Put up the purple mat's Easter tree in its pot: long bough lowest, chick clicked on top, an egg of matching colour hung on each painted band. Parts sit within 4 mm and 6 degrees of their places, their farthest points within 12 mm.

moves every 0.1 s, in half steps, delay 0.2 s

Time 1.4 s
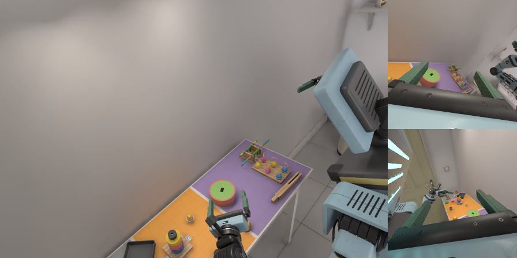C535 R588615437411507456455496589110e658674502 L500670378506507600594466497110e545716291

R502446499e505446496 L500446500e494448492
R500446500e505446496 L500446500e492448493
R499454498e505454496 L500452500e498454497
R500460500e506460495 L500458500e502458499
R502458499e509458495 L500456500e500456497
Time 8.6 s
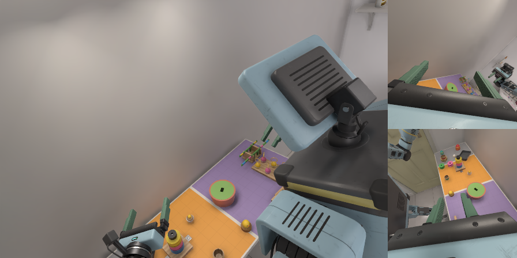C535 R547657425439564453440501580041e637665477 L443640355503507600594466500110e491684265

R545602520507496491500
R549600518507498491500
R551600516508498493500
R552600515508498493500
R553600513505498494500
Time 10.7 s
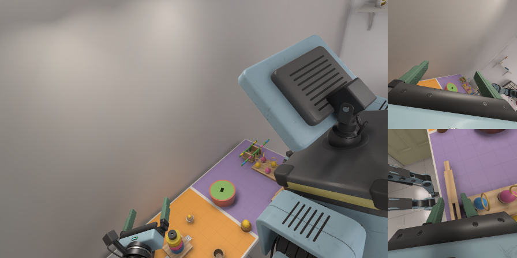C535 R573730433452578459435500576041e676670459 L443640355503507600594466500110e491684265

R487520490
R492512494
R497506498
hold
hold
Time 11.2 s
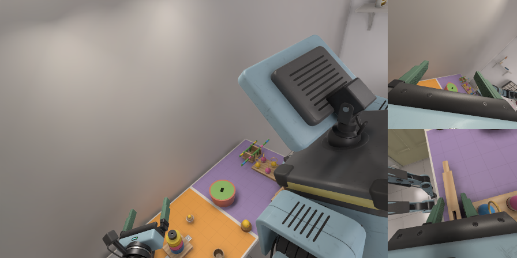C535 R570735431452578460436500577041e673677457 L443640355503507600594466500110e491684265

R500500500500500500460
hold
hold
hold
R500496500
R500486500e500488510
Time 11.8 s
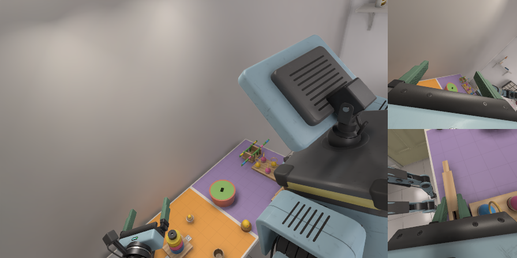C535 R570735431452578460436500577023e673677457 L443640355503507600594466500110e491684265

R499474502
R497468500498508496500
R493468499495516491500
R486470499490522487500
R477472500487526485500
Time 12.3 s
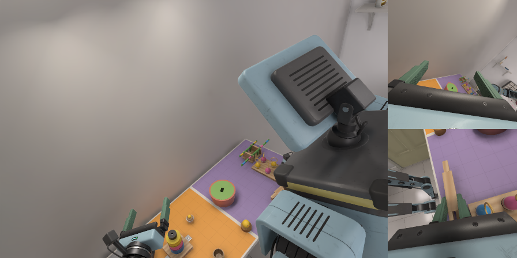C535 R570728431452579461441503580023e672675459 L443640355503507600594466500110e491684265

R473476499488528483500
R471478498488528483500
R468480498486528482500
R467482497486528482500
R467482497486528482500
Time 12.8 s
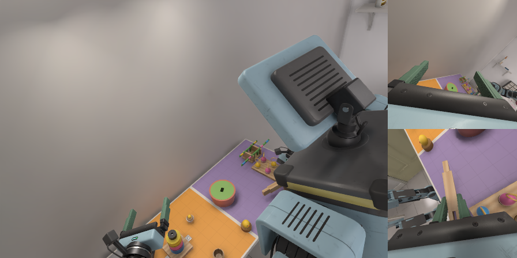C535 R563723430454581463462519590023e666679460 L443640355503507600594466500110e491684265

R470482497488528483500
R474484498489524484500
R477486497491520485500
R484490498493514489500
R490492497495508494500
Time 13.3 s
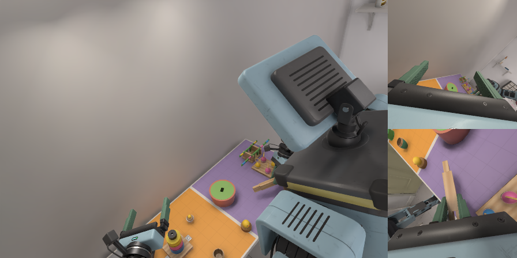C535 R555718430458584464489534593023e654686460 L443640355503507600594466500110e491684265

R496496499
R500498500500502500500
R500500500
hold
hold
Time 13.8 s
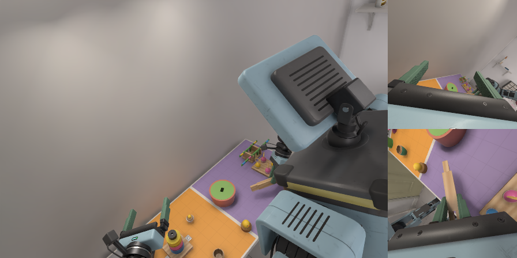C535 R554717429460584464496537593023e650688461 L443640355503507600594466500110e491684265

R496496499497504498500
R490490497493510492500
R481484495491516488500
R475480493488522483500
R472476491486526482500
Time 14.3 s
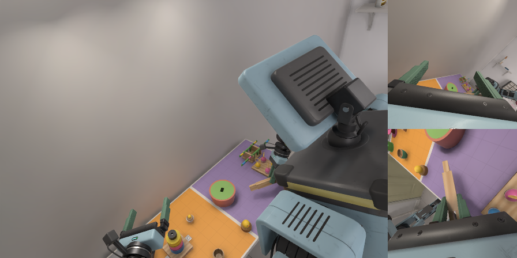C535 R552715429461585464502540592023e648689461 L443640355503507600594466500110e491684265

R471472488485528481500
R473470486483528479500
R474470488483528479500
R473470486483526479500
R473470486483526479500
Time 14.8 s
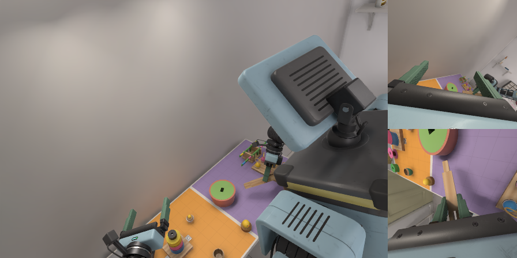C535 R544707426467586460535550579023e631691461 L443640355503507600594466500110e491684265

R470472490483528479500
R466474491483528479500
R464478495483526479500
R461480498483526479500
R462482501483526479500
